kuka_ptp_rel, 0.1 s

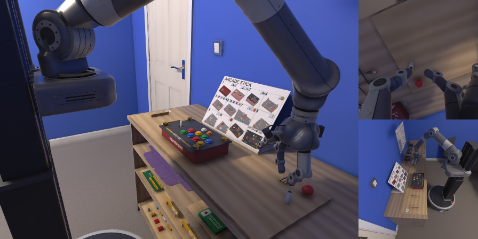R joints 44 58 4 81 -13 50 -119, 545 -408 107, 3 7 -100, 45 89 7, 28, tips 0 -27 176, 30 125 157, 0 25 178, -30 123 159. Torso joints 870. Base. Camera -5 -688 477, 49 79 -36, 85 -53 1

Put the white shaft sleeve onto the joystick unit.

PTP_REL {A1 0.39, A2 1.02, A3 0.01, A4 -1.46, A5 -0.26, A6 0.57, A7 -0.54}
GRIP(28.8)
